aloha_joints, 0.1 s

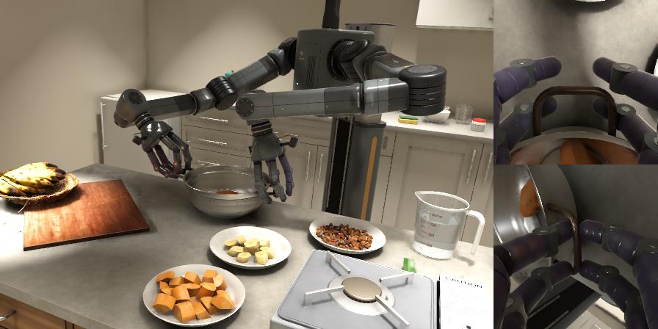R joints 59 2 -47 38 -97 100 -106, 621 125 100, -49 51 -71, 49 -51 -71, 3, tips 22 -10 176, 22 12 176, -22 11 176, -22 -13 175. L joints 48 82 -62 119 -105 100 81, 387 365 88, -23 25 -94, 72 69 0, 28, tips 22 25 174, 22 -23 173, -22 -28 174, -22 27 174. Torso joints 647. Camera 886 1346 516, -36 -89 -30, -93 36 5
[0.840, 1.431, -1.088, 2.084, -1.833, 1.751, 1.414, 0.19, 0.022, 0.025, 0.174, 0.022, -0.023, 0.173, -0.022, -0.028, 0.174, -0.022, 0.027, 0.174, 1.022, 0.026, -0.825, 0.664, -1.701, 1.753, -1.845, 0.02, 0.022, -0.010, 0.176, 0.022, 0.012, 0.176, -0.022, 0.011, 0.176, -0.022, -0.013, 0.175, 0.647]

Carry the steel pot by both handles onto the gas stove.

[0.840, 1.432, -1.086, 2.085, -1.831, 1.751, 1.415, 0.10, 0.022, 0.018, 0.173, 0.022, -0.016, 0.171, -0.022, -0.015, 0.171, -0.022, 0.015, 0.171, 1.021, 0.027, -0.824, 0.667, -1.701, 1.753, -1.845, 0.00, 0.022, -0.001, 0.172, 0.022, -0.002, 0.171, -0.022, -0.002, 0.170, -0.022, 0.000, 0.170, 0.647]
